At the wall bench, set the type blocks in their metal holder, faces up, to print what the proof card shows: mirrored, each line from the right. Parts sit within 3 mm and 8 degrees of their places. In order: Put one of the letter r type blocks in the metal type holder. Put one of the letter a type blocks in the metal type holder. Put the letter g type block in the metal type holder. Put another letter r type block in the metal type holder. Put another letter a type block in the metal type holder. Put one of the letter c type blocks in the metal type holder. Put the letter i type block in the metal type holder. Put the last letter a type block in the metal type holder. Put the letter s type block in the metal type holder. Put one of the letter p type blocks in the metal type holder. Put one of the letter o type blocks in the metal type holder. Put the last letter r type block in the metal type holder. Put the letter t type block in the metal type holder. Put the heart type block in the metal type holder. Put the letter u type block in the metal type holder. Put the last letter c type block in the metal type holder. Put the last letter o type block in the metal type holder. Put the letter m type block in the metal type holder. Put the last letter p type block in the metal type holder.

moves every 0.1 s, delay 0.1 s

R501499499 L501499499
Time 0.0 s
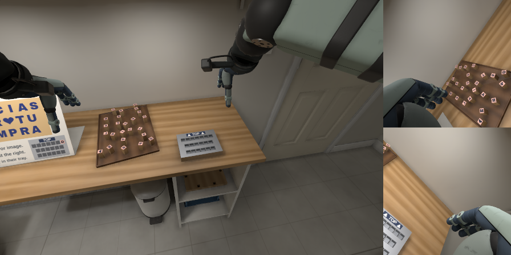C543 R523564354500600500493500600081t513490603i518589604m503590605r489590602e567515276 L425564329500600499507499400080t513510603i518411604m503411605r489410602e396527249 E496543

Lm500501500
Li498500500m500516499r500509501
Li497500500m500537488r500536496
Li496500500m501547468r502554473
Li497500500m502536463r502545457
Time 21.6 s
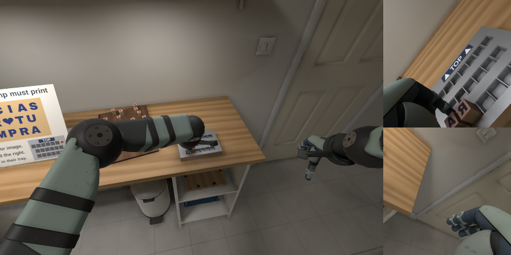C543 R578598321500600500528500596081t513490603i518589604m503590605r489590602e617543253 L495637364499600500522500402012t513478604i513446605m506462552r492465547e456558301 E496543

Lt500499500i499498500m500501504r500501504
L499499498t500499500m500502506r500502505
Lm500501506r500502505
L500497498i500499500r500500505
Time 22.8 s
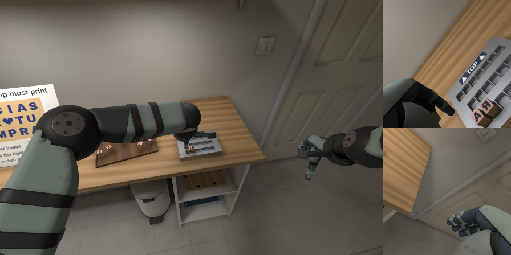C543 R578598321500600500528500596081t513490603i518589604m503590605r489590602e616543253 L491623359499600500520500402012t513478604i513443605m505463562r492466555e450549298 E496543

L452491462500509500500
L446494460500510500500
L443495461500510500500e429496472
L442496462499511500500e428504465
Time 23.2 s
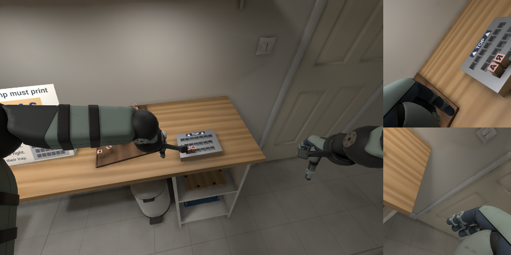C543 R579598321500600500528500596081t513490603i518589604m503590605r489590602e617543253 L471619344499600501508501400012t513478604i513443605m505463562r492466555e426541291 E496543

L441497463499511500500e429511457
L440498465499510500500e432517449
L439499466500509500500e436526441
L439499466500509500500e443534433
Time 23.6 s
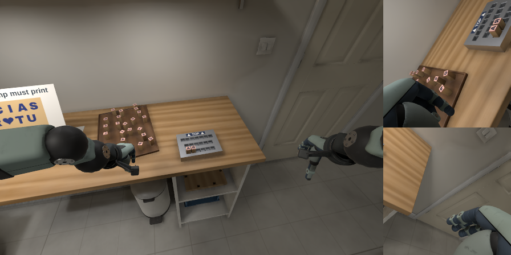C543 R579598321500600500528500596081t513490603i518589604m503590605r489590602e617543254 L447618329500600500492500400012t513478604i513443605m505463562r492466555e396545273 E496543

L438500466499507501500e453542430
L439501465499505501500
L440502465500503500500
L441503464
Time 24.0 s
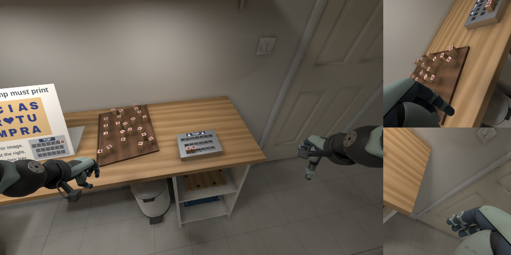C543 R579598321500600500528500596081t513490603i518589604m503590605r489590602e618543254 L422618315499600501483500401012t513478604i513443605m505463562r492466555e376562244 E496543

L442504463499498500500
L445506462499494500500e506545452
L451506463499491500500e510530456
L458505465499490501500e511516460
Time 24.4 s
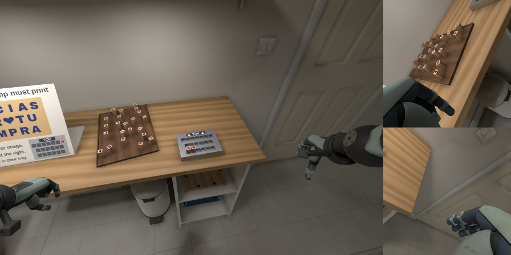C543 R579597321500600500528500596081t513490603i518589604m503590605r489590602e618543254 L399620300501600501487501401012t513478604i513443605m505463562r492466555e374586220 E496543

L471503474500491501500e509505470
L481503482499492501500e506501478
L491500491e502498491
Le500498498
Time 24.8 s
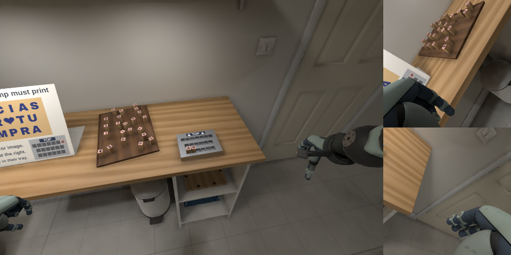C543 R579598322500600500528500596081t513490603i518589604m503590605r489590602e617543255 L387622290500600500499500400012t513478604i513443605m505463562r492466555e378590206 E496543

hold
hold
hold
hold
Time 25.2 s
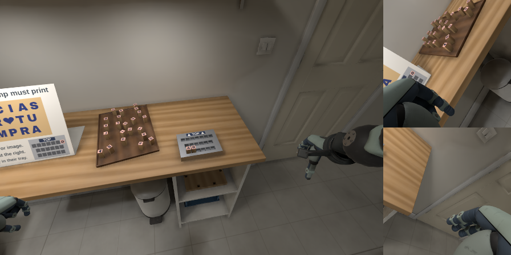C543 R579598321500600500528500596081t513490603i518589604m503590605r489590602e617543254 L387622290500600500499500400012t513478604i513443605m505463562r492466555e378590206 E496543

L501500499
hold
hold
L501499499
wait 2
B500501497
B502503490
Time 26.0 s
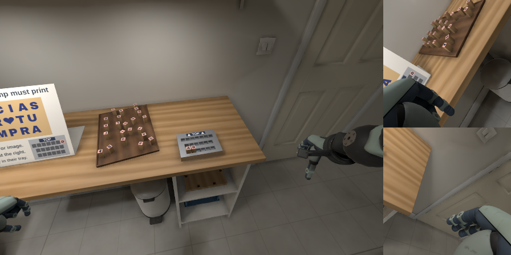C543 R579598321500600500528500596081t513490603i518589604m503590605r489590602e617543254 L388622290500600500499500400012t513478604i513443605m505463562r492466555e378590206 E496543

B504506479
B506509467
B508512456
B510515446
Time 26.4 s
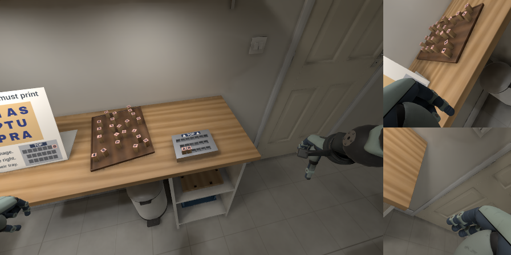C543 R579598322500600500528500596081t513490603i518589604m503590605r489590602e617543255 L388622290500600500499500400012t513478604i513443605m505463562r492466555e378590206 E496543

B512517437
B513519430
B514520425
B515521421
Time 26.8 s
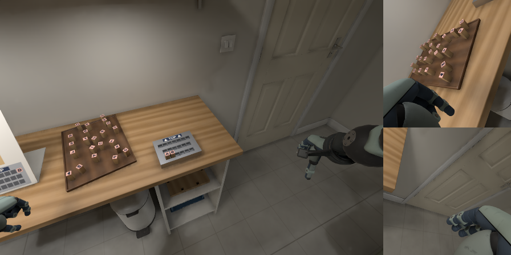C543 R579598322500600500528500596081t513490603i518589604m503590605r489590602e617543254 L388622290500600500499500400012t513478604i513443605m505463562r492466555e378590206 E496543

B515521419
B515522418
B515521420
B515521423
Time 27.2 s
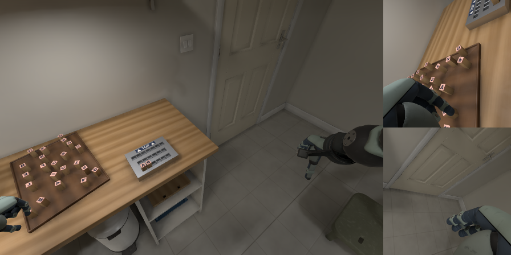C543 R579598322500600500528500596081t513490603i518589604m503590605r489590602e617543254 L388622290500600500499500400012t513478604i513443605m505463562r492466555e378590206 E496543

B514519428
B512518434
B511516441
B509513450
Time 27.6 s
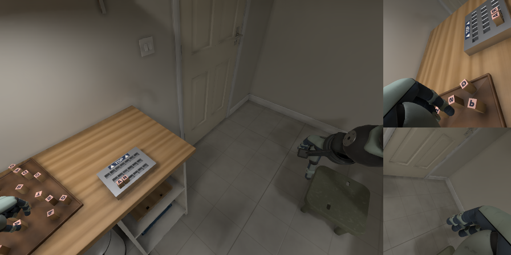C543 R579598321500600500528500596081t513490603i518589604m503590605r489590602e618543254 L388622290500600500499500400012t513478604i513443605m505463562r492466555e379590206 E496543

B507510461
B505508473
B503505484
hold
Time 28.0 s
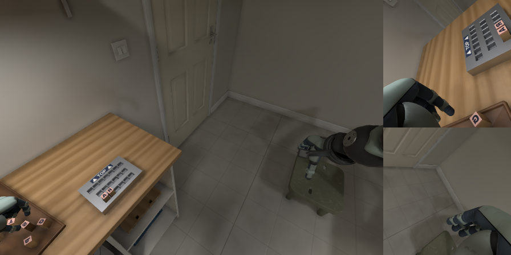C543 R579598321500600500528500596081t513490603i518589604m503590605r489590602e618543254 L388622289500600500499500400012t513478604i513443605m505463562r492466555e378590206 E496543

hold
hold
hold
hold
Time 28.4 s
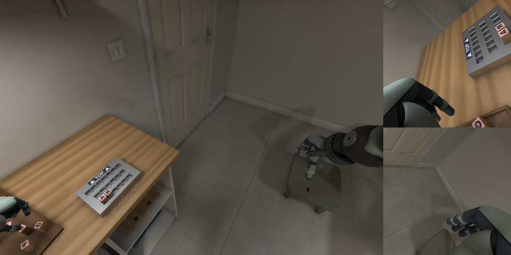C543 R579598321500600500528500596081t513490603i518589604m503590605r489590602e617543254 L388622290500600500499500400012t513478604i513443605m505463562r492466555e378590206 E496543

hold
E512502
E537507
E571513
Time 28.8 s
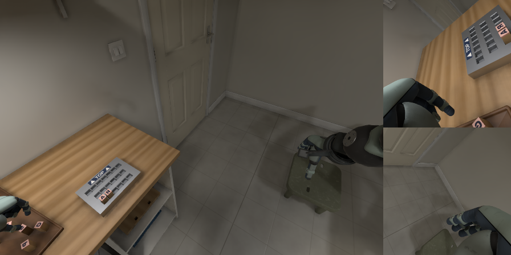C543 R581598320500600500530500595081t513490603i518589604m503590605r489590602e618543252 L389622292500600500497500400012t513478604i513443605m505463562r492466555e378590208 E498543

E604519
E630524
E644526
E644527
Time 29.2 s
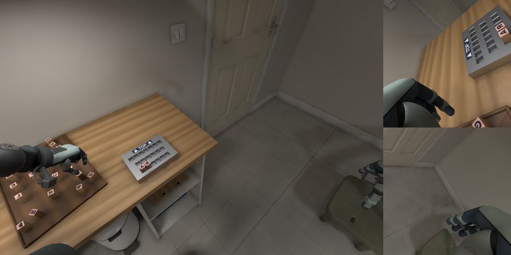C548 R611596279500600500567500574081t513490603i518589604m503590605r489590602e617541202 L425620334500600500456500410012t513478604i513443605m505463562r492466555e380588262 E522548

E631524
E606520
E571513
hold
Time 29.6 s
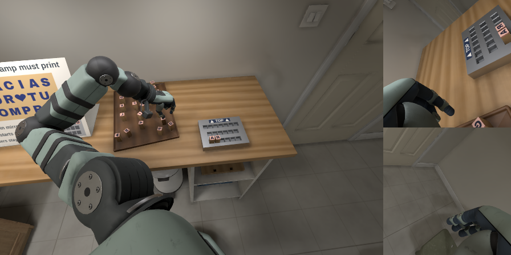C553 R621594217500600500596500530081t513490603i518589604m503590605r489590602e586539148 L489618359500600500416500445012t513478604i513443605m505463562r492466555e414586320 E553553

hold
hold
hold
hold
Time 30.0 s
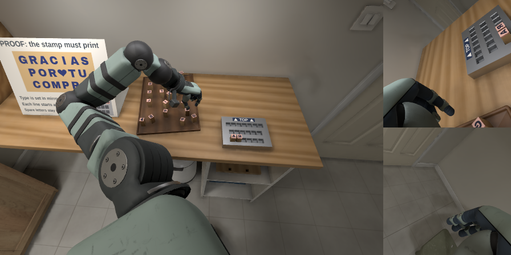C554 R619594207500600500598500521081t513490603i518589604m503590605r489590602e578539141 L500618360500600500412500453012t513478604i513443605m505463562r492466555e422586328 E558554

hold
L500502499
L503514498e497497497
L505524497e493493494
L503519497500499500500e494494495
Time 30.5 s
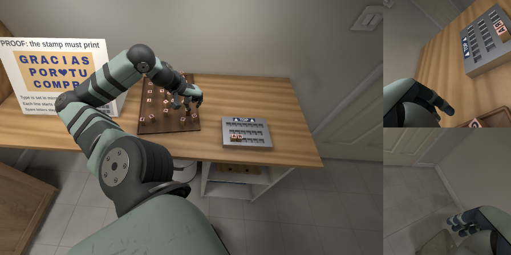C554 R619594207500600500598500521081t513490603i518589604m503590605r489590602e578539141 L501622359499600500412500453012t513478604i513443605m505463562r492466555e421586328 E558554

hold
hold
hold
L500504502t500502500i500499500
L501510505
